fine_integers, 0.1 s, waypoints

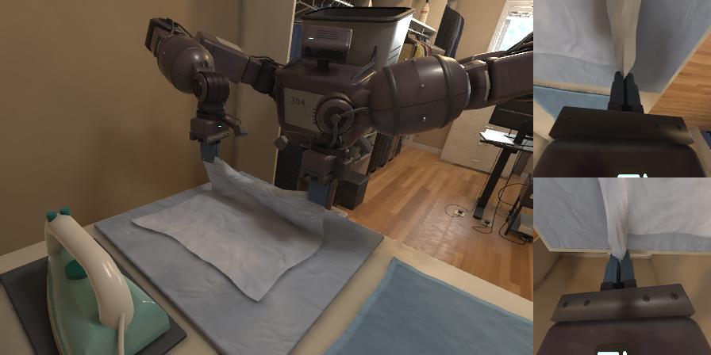R 575 -44 121, 1 -1 -100, 98 22 1, 3. L 541 261 121, 0 1 -100, -100 2 0, 2. Camera 1033 495 395, -72 -55 -42, -64 76 10
57543,-4443,12122,19566,24463,-6,258,54129,26112,12094,-21992,22376,46,246

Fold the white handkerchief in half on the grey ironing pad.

63448,-4022,14450,20909,23337,-24,435,59763,26512,14440,-21937,22432,55,442
